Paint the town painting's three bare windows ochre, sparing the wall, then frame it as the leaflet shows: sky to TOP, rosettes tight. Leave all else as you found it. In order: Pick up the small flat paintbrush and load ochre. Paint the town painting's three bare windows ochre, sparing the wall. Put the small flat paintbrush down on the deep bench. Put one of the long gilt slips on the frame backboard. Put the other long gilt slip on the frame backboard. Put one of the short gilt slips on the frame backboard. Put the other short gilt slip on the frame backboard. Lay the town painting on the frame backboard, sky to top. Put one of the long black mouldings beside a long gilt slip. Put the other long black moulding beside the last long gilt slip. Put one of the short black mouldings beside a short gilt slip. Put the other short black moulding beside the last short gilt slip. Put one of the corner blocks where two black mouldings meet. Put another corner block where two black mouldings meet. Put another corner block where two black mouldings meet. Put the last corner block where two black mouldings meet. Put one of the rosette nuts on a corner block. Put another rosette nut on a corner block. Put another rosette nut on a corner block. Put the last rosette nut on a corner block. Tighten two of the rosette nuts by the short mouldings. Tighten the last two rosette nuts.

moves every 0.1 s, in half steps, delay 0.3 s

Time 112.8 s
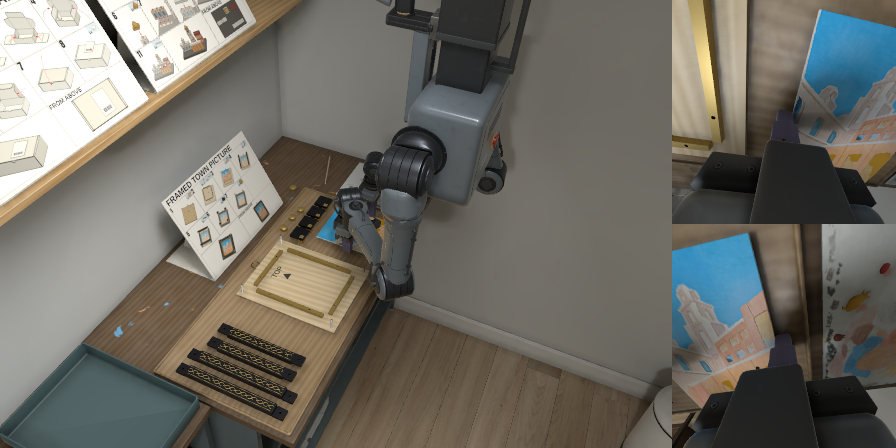C543 R534846627500600501544499590000e619779599 L512846583500600500544500590000e537784496

R498476494 L503476503502500499500
R497452495 L501452504
R491444488 L496442499
R482446480 L489444488
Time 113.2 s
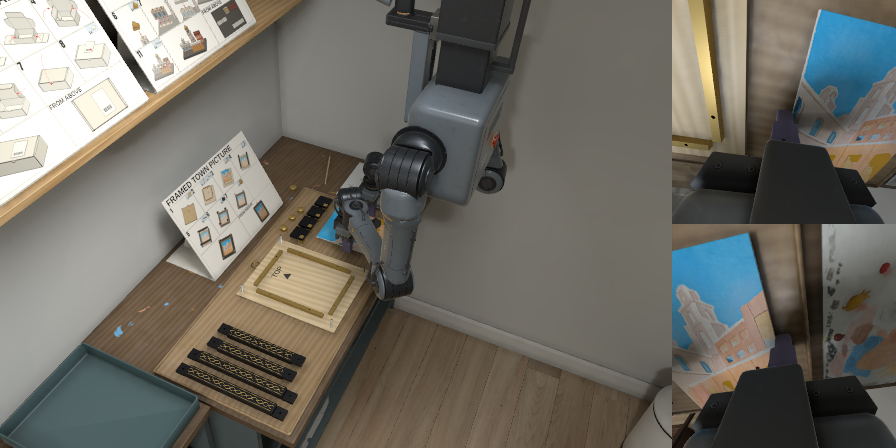C543 R534844627500600501544499590000e620779599 L512844583500600499544501590000e537784496

R467460459 L473460468
R451480440 L458480449
R444494430 L449492441
R442498428 L447498439
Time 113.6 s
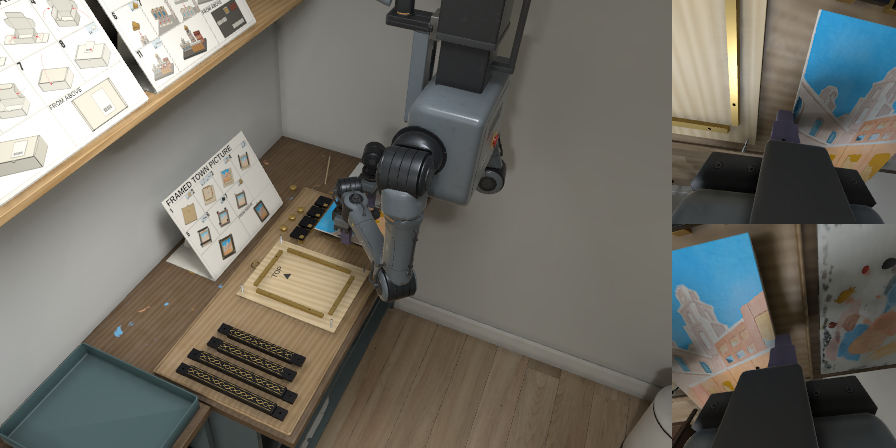C543 R532834625500600501544499590000e619779599 L510833580499600500544501590000e538784495

R442498430 L447500439
R442498428 L447498439
R442498428 L446498438
R442498428 L447498439
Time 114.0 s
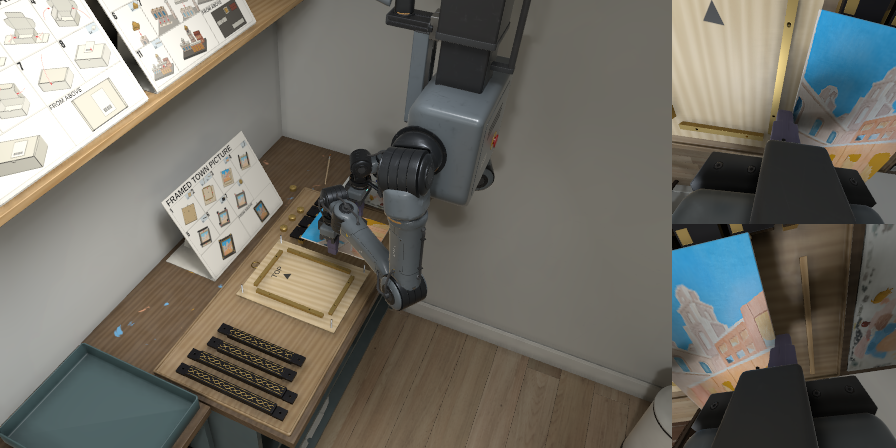C543 R520833611501600502544498590000e612781607 L499832566500600500544500590000e543783489

R442498428 L449500439e528496513
R442498428 L446500438
R442498428 L448500437
R442498428 L449500439
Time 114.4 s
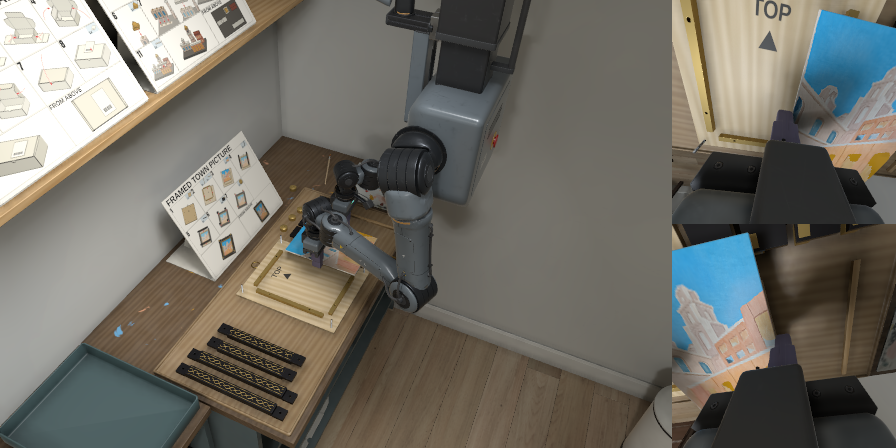C543 R507833594501600502544498590000e596784609 L485832550500600500544500590000e551782488

R445504432 L450506443
R451512440 L456514450
R469528461 L476530471
R487540483 L494542491
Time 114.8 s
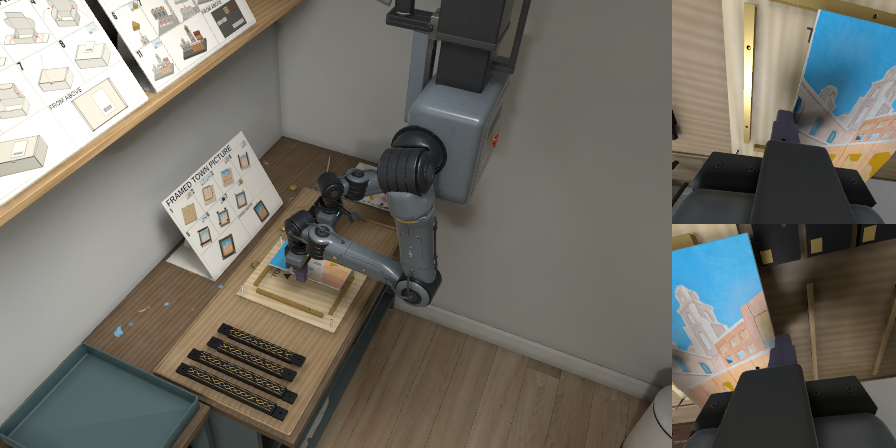C543 R497833582501600502544498590000e585784607 L475832537500600500544500590000e553782491

R498528492 L502530501
hold
hold
hold
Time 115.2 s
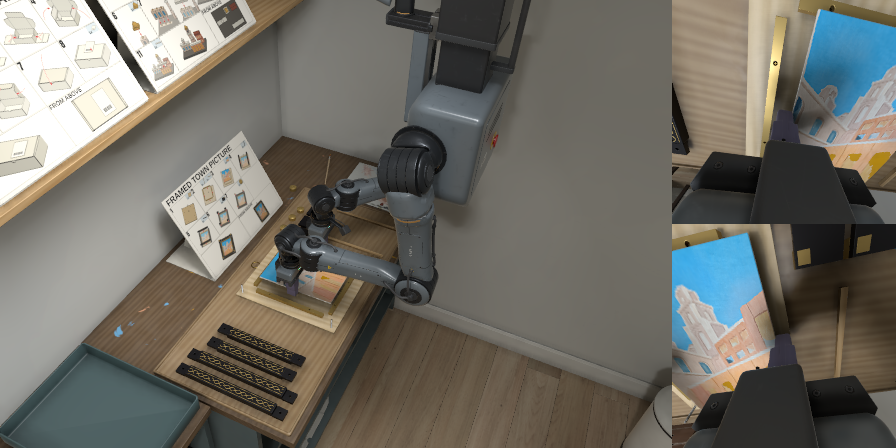C543 R492840576501600501544498590000e577783604 L470839531500600500544500590000e552783492

hold
R497500495 L503504505
R495502495 L501508504
R497504495 L501512504
R497504495 L501514504
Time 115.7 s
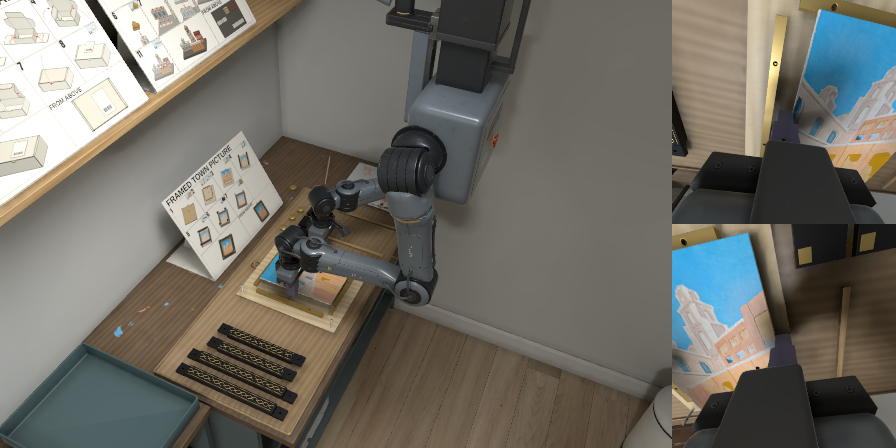C543 R492840576501600501544499590000e577783604 L470840531500600500544501590000e551783492

R498506494 L503514505
R497506495 L503512505
L503510503
R497502495 L501506504
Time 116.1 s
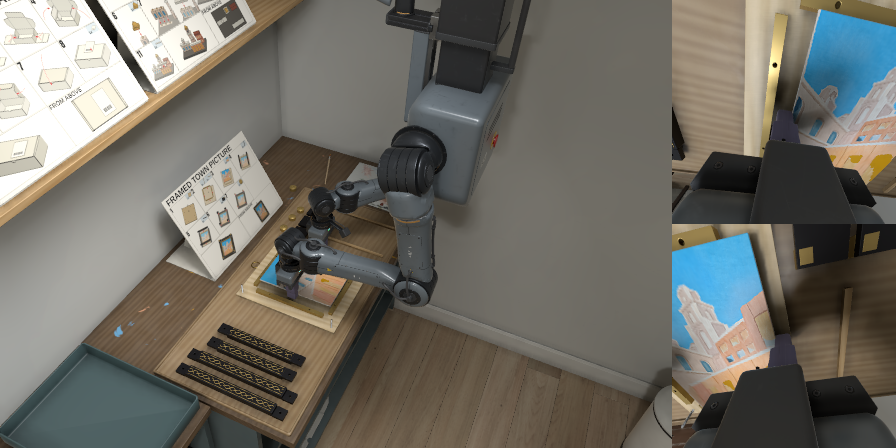C543 R492842576500600501544499590000e577783604 L470842531500600500544501590000e551783491

R499500496 L501504504
R500498500 L501500502
R501500502 L500500500
R501500502 L499500498
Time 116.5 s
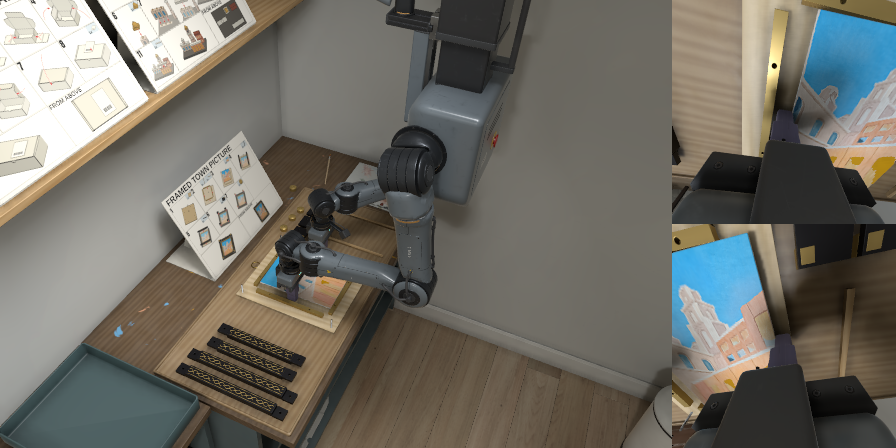C543 R491843576500600501544499590000e577783604 L470844531500600500544501590000e551783491

R501500502 L499500496
L499500498500498500500
hold
hold
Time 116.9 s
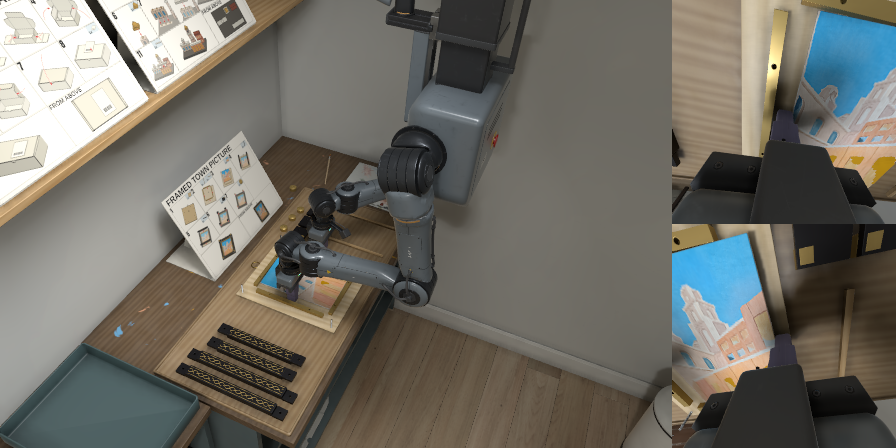C543 R492843576500600501544499590000e577783604 L470845531500600500544500590000e551783491

R500496500 L499488498
R500494500 L499476498
R500496500 L500470500
R500498500 L501466502
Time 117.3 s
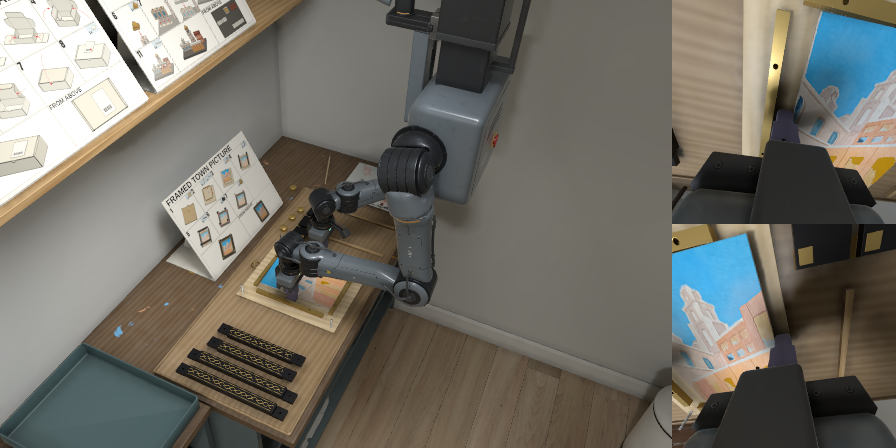C543 R492843576500600501544500590000e578783604 L470844531500600500543500590000e551783492

R498498494 L501454502
R495500489 L500450500
R492500486 L499468498
R492500486
